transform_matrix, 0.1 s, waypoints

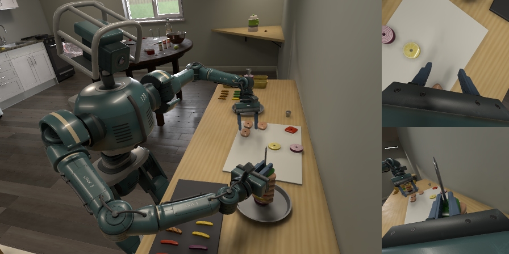R 546 170 169, 16 99 -2, 99 -16 0, 14. L 343 465 108, 23 -31 -92, -80 -60 0, 64. Base. Camera 764 -464 704, -56 67 -50, 80 60 -9
right matrix: 0.005 0.987 0.158 0.546 0.015 -0.158 0.987 0.170 1.000 -0.003 -0.015 0.169; gripper: 0.014
left matrix: 0.554 -0.799 0.234 0.343 -0.738 -0.602 -0.306 0.465 0.385 -0.003 -0.923 0.108; gripper: 0.064
base: 0.000 0.000 0.000

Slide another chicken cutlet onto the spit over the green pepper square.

right matrix: 0.011 0.987 0.161 0.547 0.030 -0.161 0.986 0.169 0.999 -0.006 -0.031 0.160
left matrix: 0.487 -0.852 0.192 0.301 -0.794 -0.523 -0.309 0.531 0.364 -0.002 -0.931 0.062
